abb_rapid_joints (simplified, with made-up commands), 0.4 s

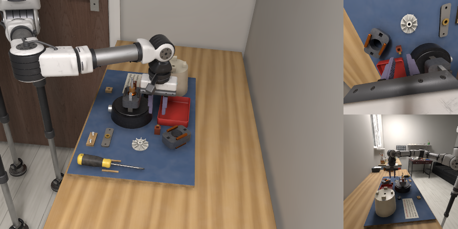R joints 51 96 -89 97 -84 91 -63, 766 -23 106, 0 -1 -100, -94 -33 0, 32. Torso joints 601. Base. Camera 1122 -900 827, -26 75 -61, 92 38 8
MoveAbsJ [51.2,96.4,-88.6,97.4,-84.0,90.8,-62.9], v10, fine, tool0;
g_MoveTo 31.6;
Set_torso [600.7];
Set_base [0.0,0.0,0.0];

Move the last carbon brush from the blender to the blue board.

MoveAbsJ [52.8,101.8,-81.0,103.4,-76.3,96.2,-56.9], v300, fine, tool0;
g_MoveTo 35.6;
Set_base [-0.1,-0.2,0.0];
